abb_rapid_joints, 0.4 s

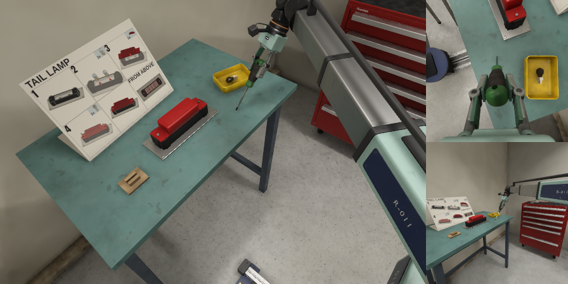R joints 38 93 186 186 28 -103 73, 735 -408 145, 15 47 -87, 95 -31 0, 33. Torso joints 667. Base. Camera 298 238 733, 46 -43 -78, -74 -67 -7
MoveAbsJ [38.4,93.2,185.6,185.6,28.5,-102.7,73.5], vmax, fine, tool0;
g_MoveTo 32.8;
Set_torso [667.2];
Set_base [0.0,0.0,0.0];

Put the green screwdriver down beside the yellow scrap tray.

MoveAbsJ [38.7,92.6,186.9,186.9,24.4,-101.4,72.1], vmax, fine, tool0;
g_MoveTo 26.7;
Set_base [-0.1,0.0,0.0];
